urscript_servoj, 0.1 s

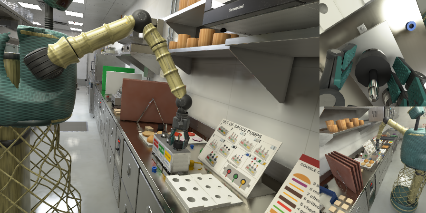R joints 125 -5 -18 99 35 -32 95, 751 -340 146, 0 -1 -100, -74 67 0, 66. Torso joints 833. Base. Camera 294 -1322 544, 31 93 -19, 95 -29 11
servoj([2.1763, -0.0935, -0.3189, 1.7354, 0.6047, -0.5610, 1.6661])
rq_move(106)
set_torso([0.833])
set_base([0.000, 0.000, 0.0000])

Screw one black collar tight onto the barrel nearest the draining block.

servoj([2.2003, -0.0192, -0.2456, 1.7390, 0.4299, -0.5163, 1.3338])
set_base([0.000, 0.000, 0.0001])
